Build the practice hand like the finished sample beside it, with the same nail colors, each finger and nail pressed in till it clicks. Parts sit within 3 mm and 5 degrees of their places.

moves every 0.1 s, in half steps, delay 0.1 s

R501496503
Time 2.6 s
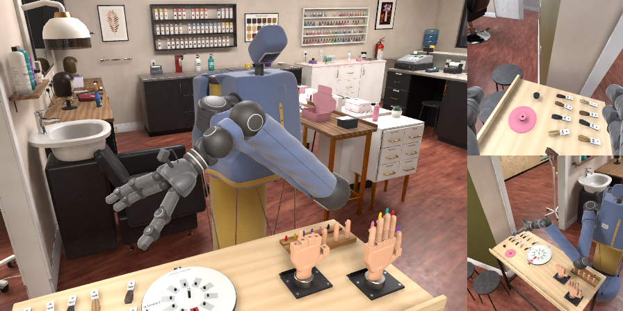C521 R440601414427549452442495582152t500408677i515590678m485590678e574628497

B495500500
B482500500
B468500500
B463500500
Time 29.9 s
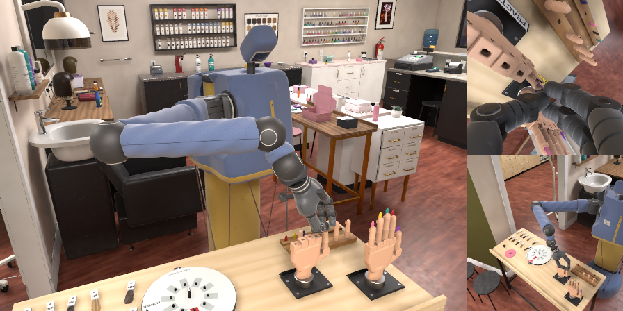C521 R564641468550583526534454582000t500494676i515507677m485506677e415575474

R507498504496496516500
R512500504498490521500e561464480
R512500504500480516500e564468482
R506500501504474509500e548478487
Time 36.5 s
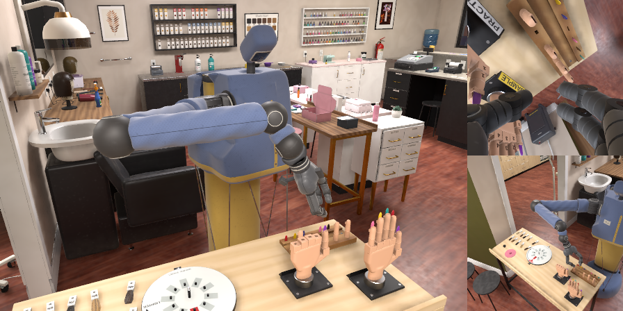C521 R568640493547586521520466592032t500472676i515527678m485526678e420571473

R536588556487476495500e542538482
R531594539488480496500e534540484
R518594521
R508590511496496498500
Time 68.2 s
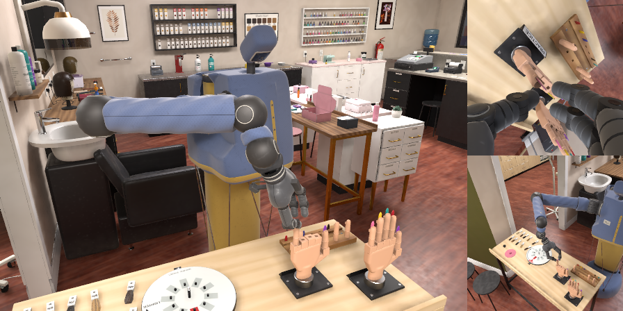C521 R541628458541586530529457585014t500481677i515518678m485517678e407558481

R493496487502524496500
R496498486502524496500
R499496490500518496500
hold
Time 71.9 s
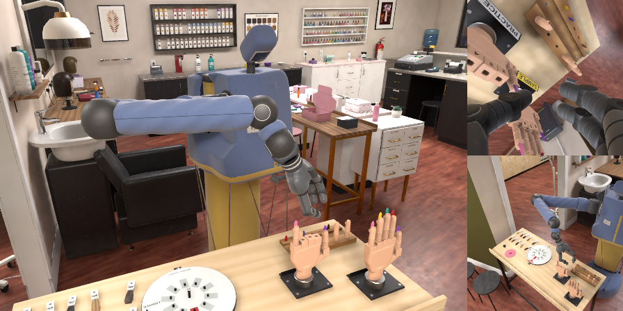C521 R559632479548585522528461588033t500472677i515527678m485527678e412560478

R574546578491486495500
R574546574491484495500e576510473
R575548572490484497500e583508472
R576550570490484497500e588516472
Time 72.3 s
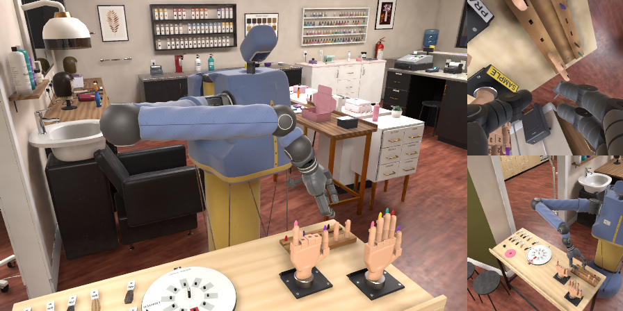C521 R576643497547585522516467593033t500472677i515527678m485527678e427562472

R577552569491484495500e588522475
R572556564491486495500e591528479
R567560557491488495500e585530482
R550570543495490497500e567540486
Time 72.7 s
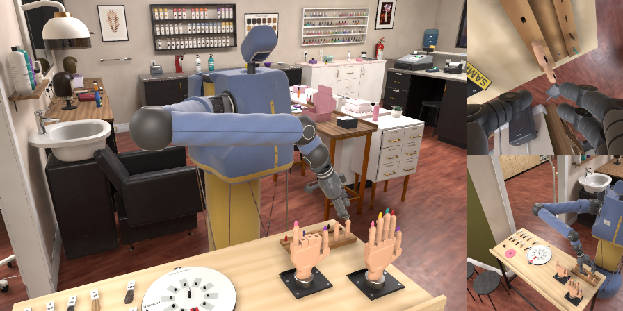C521 R592654510547586521505473596033t500472677i515527678m485527678e448565467

R530578525496494498500e542550489
R512570511e514546491
R503556504e503540495
R499530502
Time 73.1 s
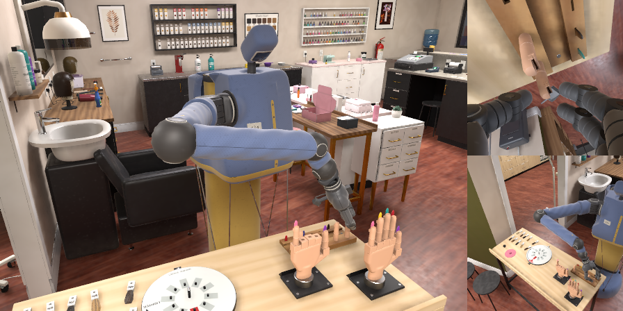C521 R599670516546586521500476597033t500472677i515527678m485527678e459572464

hold
hold
hold
Rt500510500i500493500
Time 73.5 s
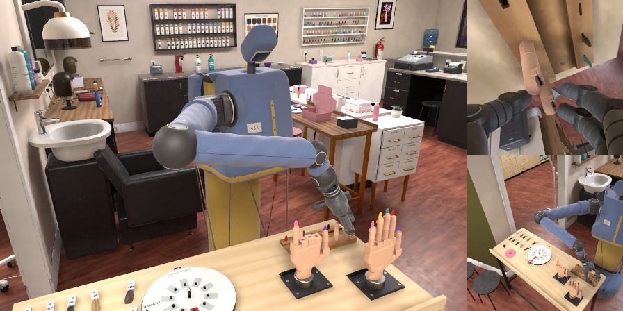C521 R599674516547586521500476597033t500472677i515527678m485527678e460575464

Ri500494501
Rt500511500i500494501
Ri500493500
Ri500492500
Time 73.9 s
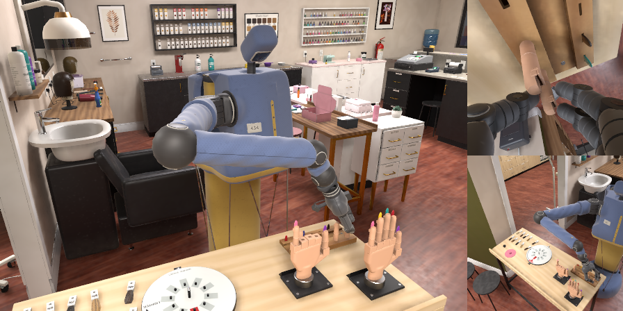C521 R599674516547586521500476597020t500482677i515521679m485527678e460575464

Ri500492499
Ri500493499
Rt500502499i500490498
Rt500503499i500490498
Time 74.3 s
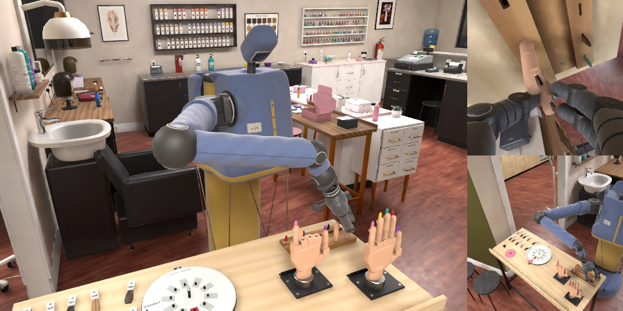C521 R599674516547586521500476597016t500483677i515515679m485527678e460575464

Rt500504498i500489497
Rt500506498i500488496
Rt500507497i500488495
R501496503t500508496i500489495
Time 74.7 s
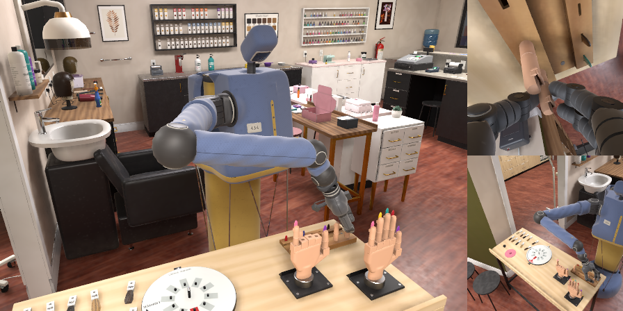C521 R599674516547586521500476597015t500482677i515513679m485527678e460575464

R501484503
R501466503
R500438500
R496414495e477452508
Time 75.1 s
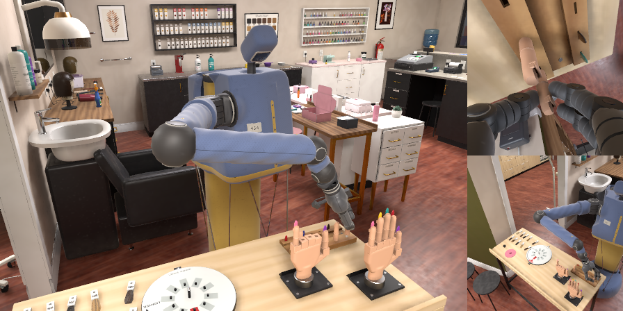C521 R599669516547586521500476597015t500483676i515513679m485527678e459574464

R482402488t500502501i500499499e459442512
R468400476500502500500t500503501i500498499e441446516
R451412460500504500500t500504501i500497498
R436430445499504502500t500505500i500495497
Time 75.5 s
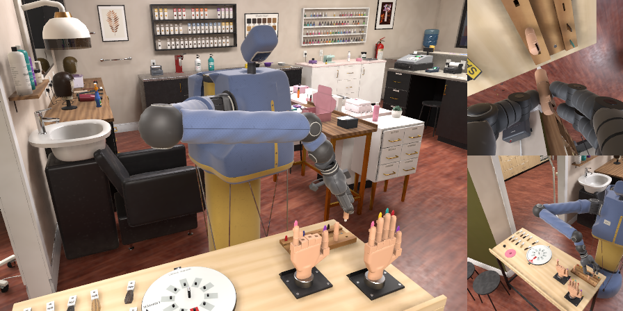C521 R594650512548586520501476597016t500483678i515515679m485527678e451562466

R431440433499504502500t500506499i500492497
R432446429499504502500t500506497i500490496e409484526
R435450426499506502500e415486527
R437456423499506502500e422492526
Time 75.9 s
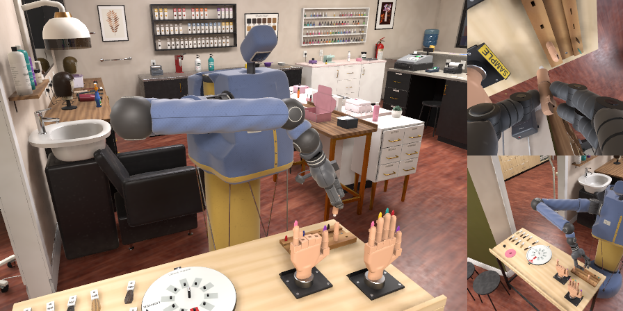C521 R580638497548586519504477597014t500484678i515515678m485527678e433558471

R439458419t500500499i500497500e429496526
R439460415499504502500t500500498i500495500e435498524
R442462414499506502500i500493500e445500522
R445468416499506502500t500502497i500491498e456500519
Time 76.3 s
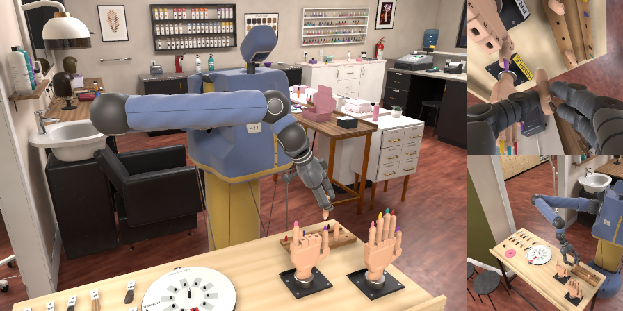C521 R566629480548586517508477597016t500482677i515515679m485527678e418556477

R456484431497504501500t500504497i500490497e467504514
R468502449t500507498i500491496
R485524474499502502500
R496536491
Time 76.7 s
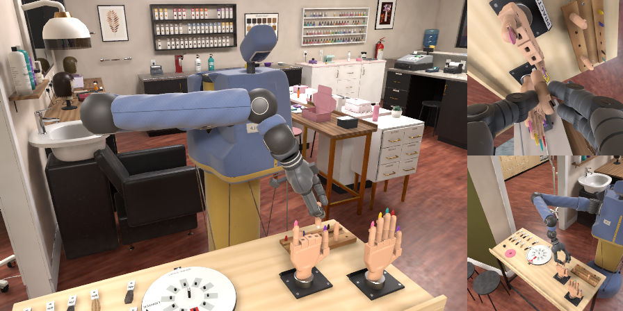C521 R558628466549586515510477597015t500482676i515512679m485527678e410556480

R502528501
Rt500502501i500500499
Rt500504501i500500498
Rt500505500i500500498
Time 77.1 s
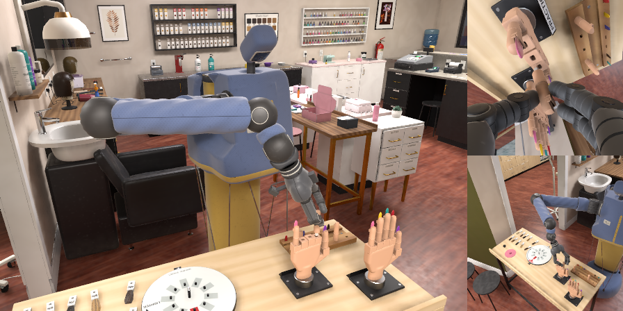C521 R557633465548586515511477597016t500482677i515514679m485527678e410559479

Rt500507499i500498497
R503500504502502501500t500507498i500494497
R503502506506504501500t500506497i500490497
R503504506
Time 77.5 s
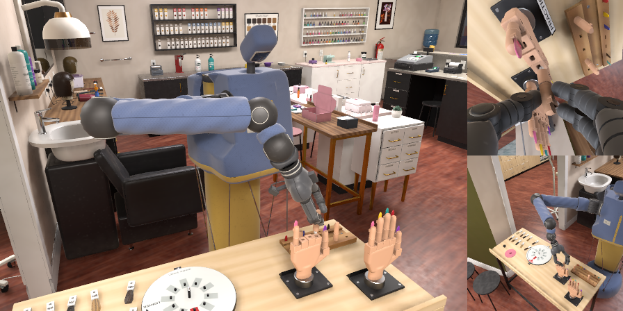C521 R557633465548586515512476596014t500486677i515517678m485527678e410559479

R502504505
R501506503500498500500
R501508503500496500500t500498500i500494500
R501512503500492500500t500497499i500492499
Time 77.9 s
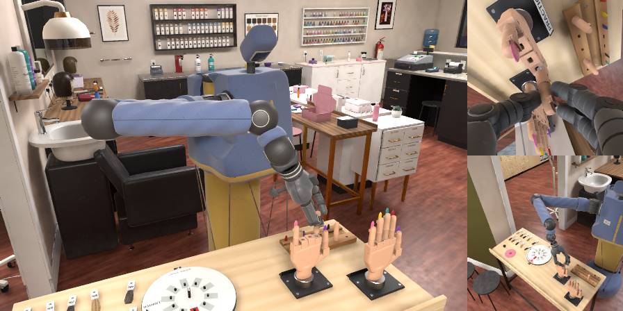C521 R558635466548586517511475596014t500485677i515516678m485527678e411560479

R500514504500490500500t500496499
R501510503i500490498
Rt500502499i500491497
Rt500507499i500492496
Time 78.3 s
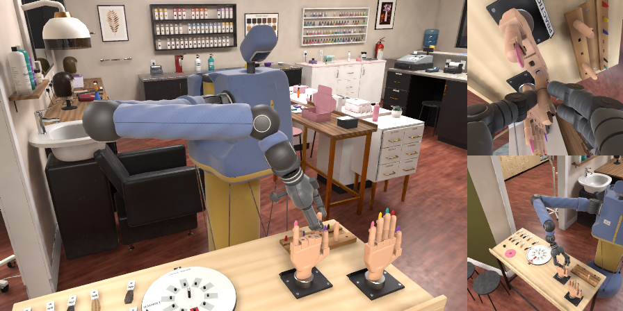C521 R558637466547586520507474596017t500479676i515511679m485527678e412561478

hold
hold
R502496505t500506499i500502499
R502492505497504501500t500508499
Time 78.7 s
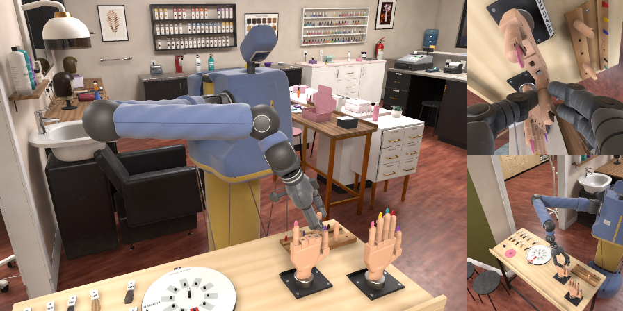C521 R558637466547586519507474596016t500481677i515512679m485527678e412561478

R500492504494506499500t500510499
R499492506494506499500t500510499i500496498
R499494506494508499500t500507498i500491497
R501496507494508499500t500503498i500488496e492494507
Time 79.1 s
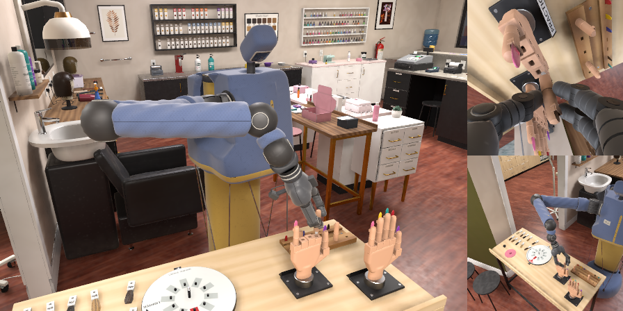C521 R557636466548586515511478597013t500488677i515519679m485527678e410561479

R502498505492508498500
R502496505494508499500
R499496506493506501500
R500496504493506501500
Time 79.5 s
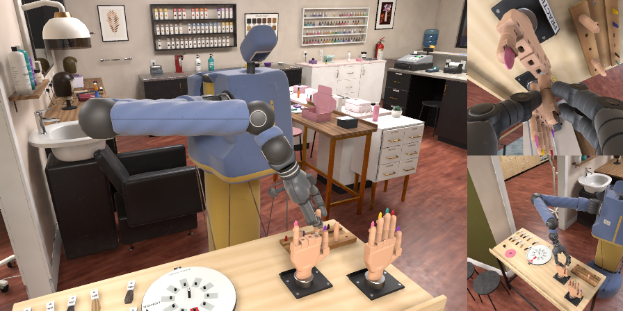C521 R558636466549587508516482597014t500486677i515517679m485527678e408560480

R500498504
R500498504498502499500
hold
hold
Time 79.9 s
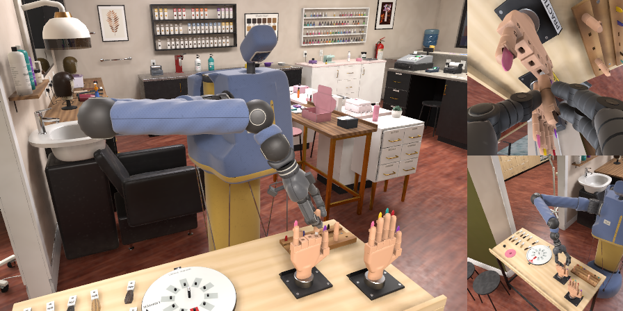C521 R557636467550587504518485597014t500485677i515517679m485527678e408560480

R500498500503500499500
R500500496504502500500
R500500496506502501500
R500500496506502501500
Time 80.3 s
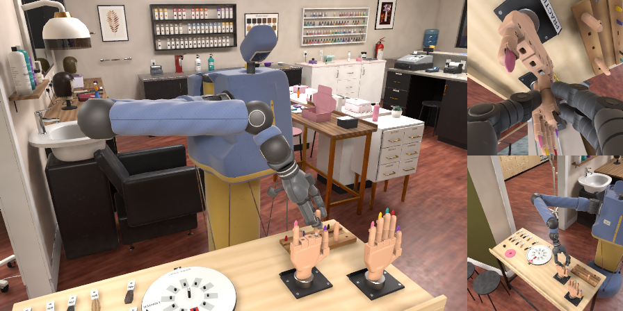C521 R557636466550587506519483597014t500485677i515517679m485527678e407560480

hold
hold
hold
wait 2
R501500503
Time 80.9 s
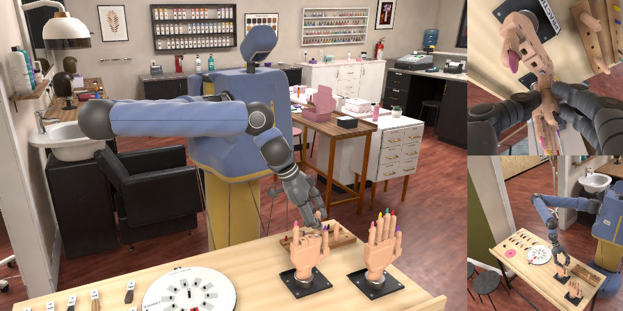C521 R557636465550587507520480596014t500485677i515516679m485527678e408560480

R501502503
R503504504501496498500
R503506504501494498500
R501510503500492500500
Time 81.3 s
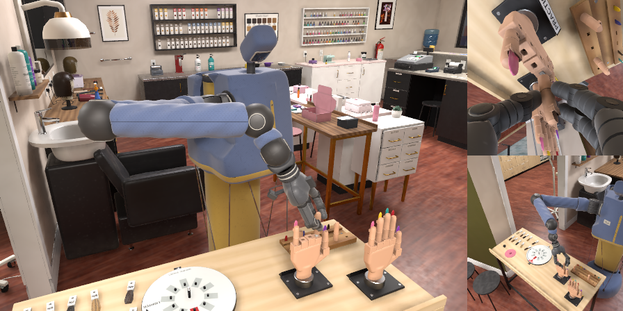C521 R557637465550586508519480596014t500485677i515517679m485527678e408561480

R501510503500490500500
hold
hold
hold
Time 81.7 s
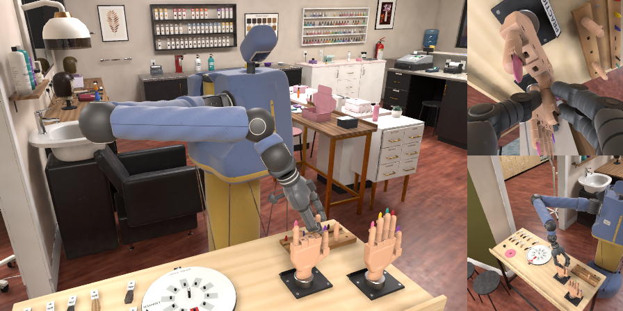C521 R557639465550586511513480597014t500486677i515516679m485527678e408562479

R501498503t500499500i500497500
Ri500499500
Ri500501500m500501500
Rt500499500i500502500m500503500
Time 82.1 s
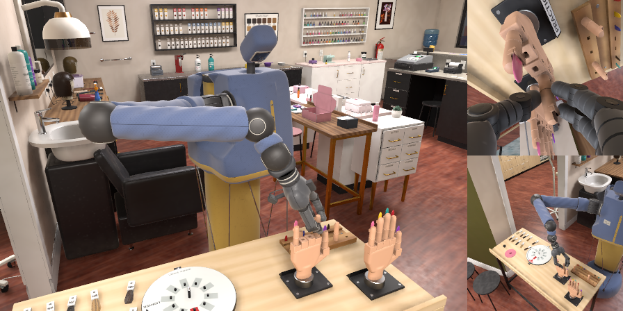C521 R557639465550586511513480597015t500484677i515517679m485527678e408562479

Rt500497500i500503499m500504500
Rt500496500i500504500m500505500
Rt500491499i500506499m500503500
Ri500504499m500499500
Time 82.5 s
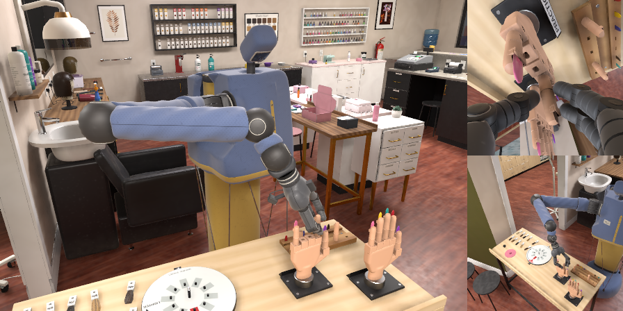C521 R557640465550586511513480597022t500481677i515521679m485531678e408562479

Rm500496500
Rt500499500m500494500
Rm500494500
Rm500495500
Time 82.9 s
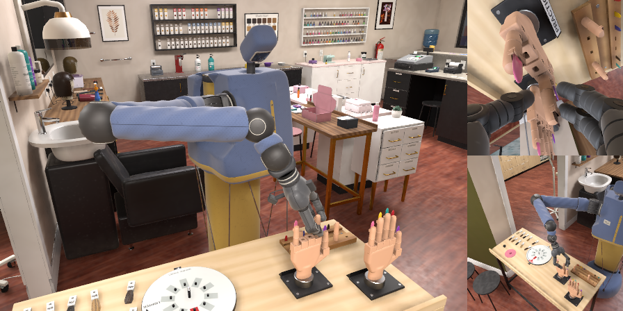C521 R557640465550586511513480597028t500475676i515524678m485528678e408562479

hold
hold
R501492503
R501472503
R501450503
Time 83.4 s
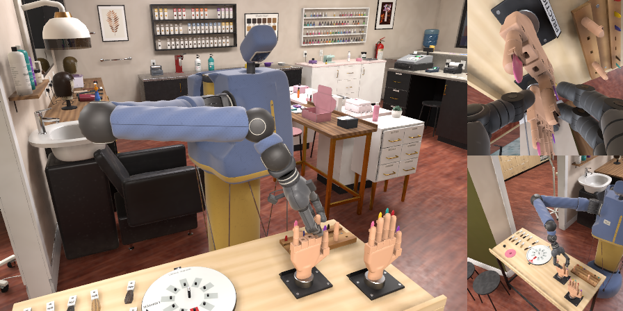C521 R557640465550586511513480597026t500475676i515524678m485524678e408562479

R503436499
R504436493e504472505
R507454479499498502500
R510476469
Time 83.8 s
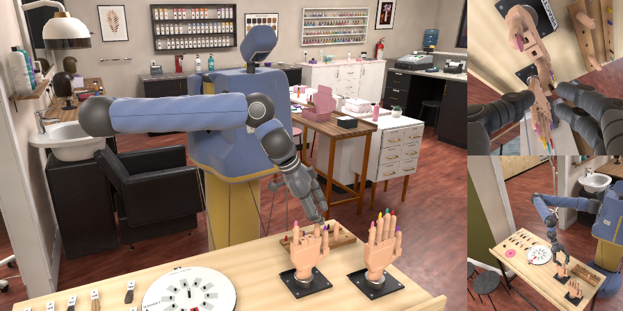C521 R557628464550586511513480597026t500475676i515524678m485524678e409558480

R511494476
hold
hold
hold
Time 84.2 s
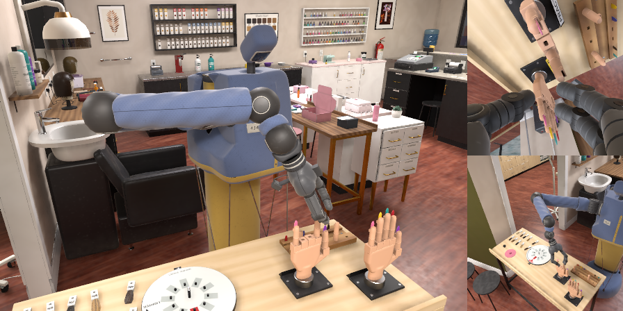C521 R559626459549586512513480597026t500475676i515524678m485524678e412555479

R500496504
hold
R501500503
R501504503
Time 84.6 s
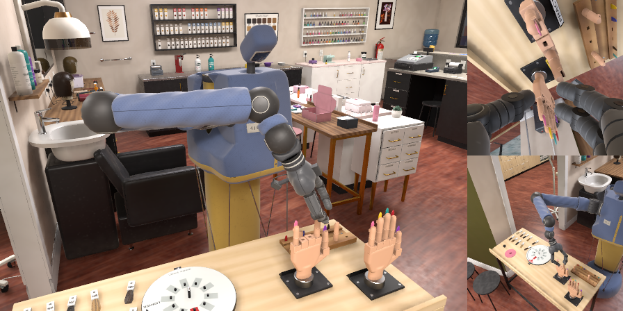C521 R559626459549586511513480597026t500475676i515524678m485524678e411555479

R501510503
R501514503
R500520504
R501526503i500500501
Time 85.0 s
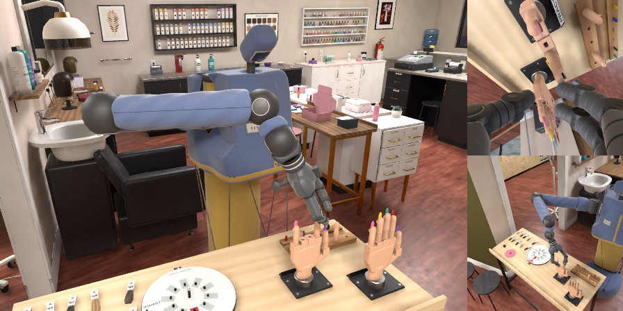C521 R559627459549586511513480597026t500475676i515523677m485524678e411556479

R499532502i500500502
R499538502i500500503
R499540502i500500504
R499540502i500499505
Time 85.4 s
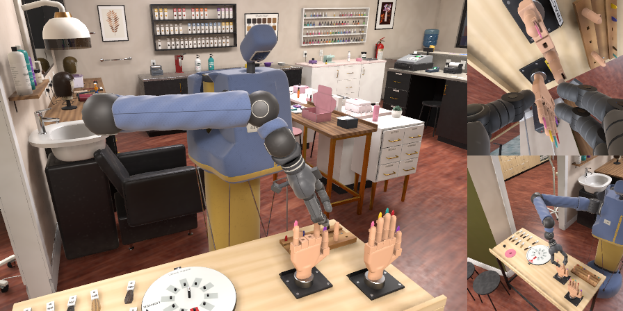C521 R559628459550586513513478597026t500475676i515524675m485524678e412557479

R498530504
R498510504i500499506
R500498504493500501500
R502490505i500499504e493494505
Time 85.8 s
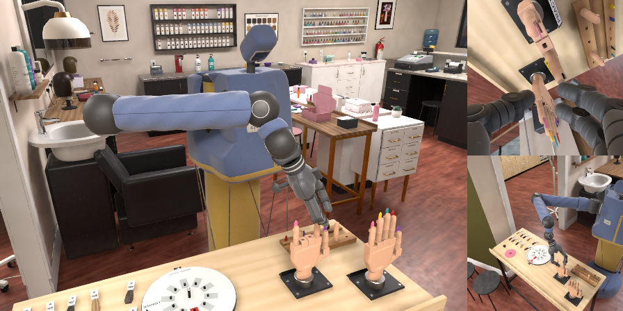C521 R559627459549586514513477596026t500475676i515524677m485524678e412557479

R502488508e490492506
R502490508
Ri500499498
Ri500500497
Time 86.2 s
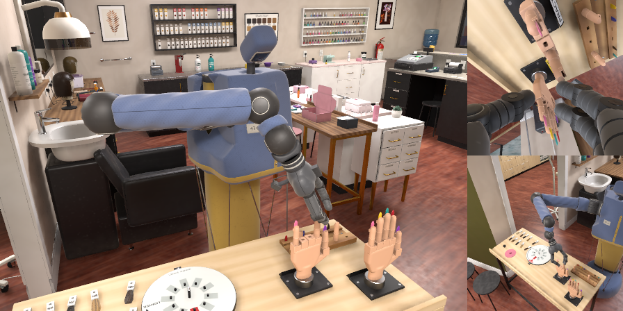C521 R559626459549586512513479597026t500475676i515524681m485524678e411556480

hold
R500486504t500505500i500495498m500496500
R501466507
R494464524502502501500m500496500
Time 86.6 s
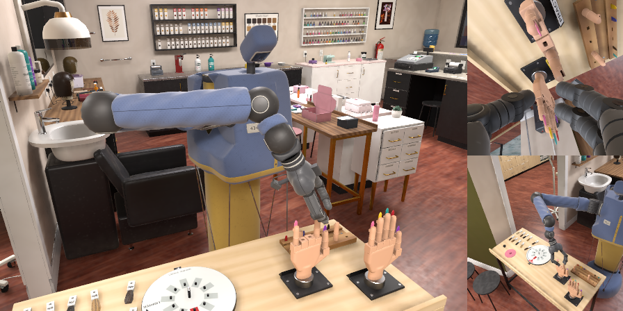C521 R558625459549586511513480597024t500476676i515522678m485523678e411555480

R487482550504504502500t500501500i500501500m500499500
R478508574507504504500t500503499i500498499m500498499e471508512
R472524590511506506500t500501500i500499500m500497500e468514512
R470536598511506506500t500502500m500499500e471520512
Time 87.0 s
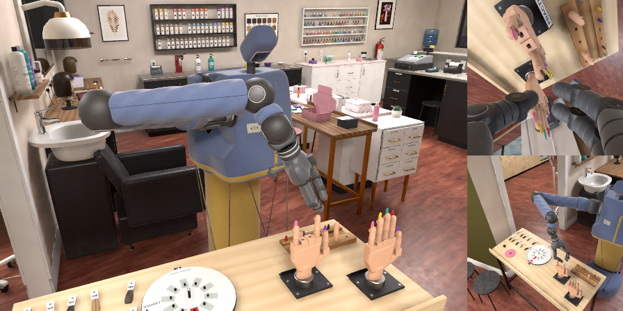C521 R556622468548587512515478596016t500480676i515519678m485520678e408555482

R471544600511506506500t500504498i500497499m500497499e472526510
R472550598512506507500t500500501i500499500m500499500e473526508
R474556595514506508500t500502500i500499500m500498500e475530505
R476562591514506508500t500504499i500497499m500497499e483532502
